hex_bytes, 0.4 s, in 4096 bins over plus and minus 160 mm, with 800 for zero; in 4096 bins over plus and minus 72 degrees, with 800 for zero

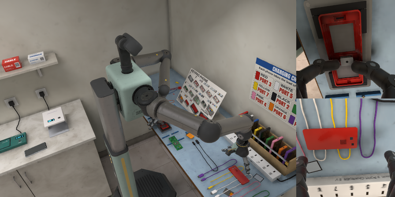R 402 1140 877, -1 100 1, -43 -1 90, 126, tips 0 -76 145, 23 103 129, 0 74 147, -23 103 129. L -14 1195 1302, 0 100 1, 97 0 24, 16, tips 0 18 129, 23 -101 130, 0 -16 130, -23 -103 129. Base. Camera 2066, -6 59 81, 99 10 0

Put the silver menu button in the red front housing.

8007FB8038008008000008008008008008008008008008008008008007FB7E67D37F5790800D6E80080080080080080080080380E800800800800800800
